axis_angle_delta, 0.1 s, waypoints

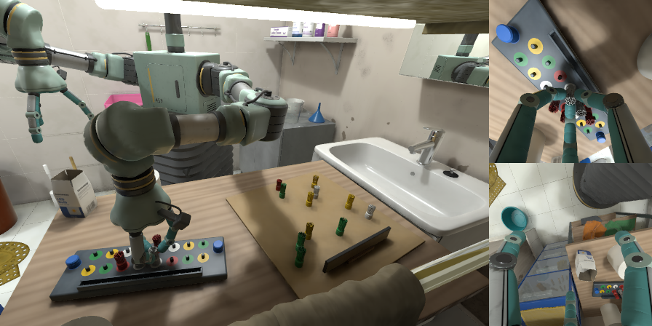R 449 -81 202, 0 0 -100, 0 100 0, 142, tips 0 -82 147, 71 41 147, -71 41 147. L 576 322 56, 0 0 -100, 90 43 0, 15, tips 0 15 145, 14 -8 145, -13 -8 145. Base. Camera 784 590 413, -81 -32 -48, -38 92 3

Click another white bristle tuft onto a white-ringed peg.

right position: 0.1 0.0 -0.1; rotation: 0.74 -0.68 -0.01 0.1
left position: -1.6 0.7 1.9; gripper: 1.5; thumb: 0.0 0.0 0.0; index: 0.0 0.0 0.0; middle: 0.0 0.0 0.0
base: 0.0 0.0 0.0
